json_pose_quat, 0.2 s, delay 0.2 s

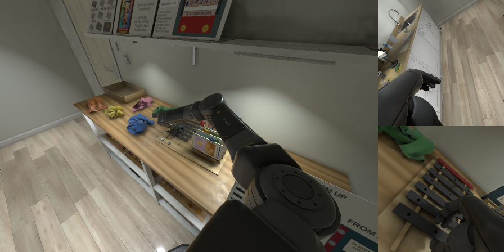R 578 -436 34, 0 0 -100, 22 -98 0, 28, tips 15 26 124, 23 68 125, 6 68 125, -10 40 66, -22 39 60. L 278 381 343, 0 0 -100, -87 -50 0, 96, tips 15 12 123, 21 -106 124, 4 -106 125, -13 -107 122, -28 -104 102. Base. Head -43 39. Camera 55 -58 617, 57 -54 -62, -68 -73 0
{"right": {"position": [0.578, -0.436, 0.034], "rotation": [0.001, 0.994, 0.110, 0.000], "gripper": 0.028, "thumb": [0.015, 0.026, 0.124], "index": [0.023, 0.068, 0.125], "middle": [0.006, 0.068, 0.125], "ring": [-0.010, 0.040, 0.066], "little": [-0.022, 0.039, 0.060]}, "left": {"position": [0.278, 0.381, 0.343], "rotation": [0.000, -0.866, 0.500, 0.000], "gripper": 0.096, "thumb": [0.015, 0.012, 0.123], "index": [0.021, -0.106, 0.124], "middle": [0.004, -0.106, 0.125], "ring": [-0.013, -0.107, 0.122], "little": [-0.028, -0.104, 0.102]}, "base": [0.000, 0.000, 0.000], "head": [-0.753, 0.673]}

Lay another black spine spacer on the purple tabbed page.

{"right": {"position": [0.576, -0.432, 0.029], "middle": [0.006, 0.069, 0.125], "little": [-0.021, 0.039, 0.060]}, "head": [-0.751, 0.672]}
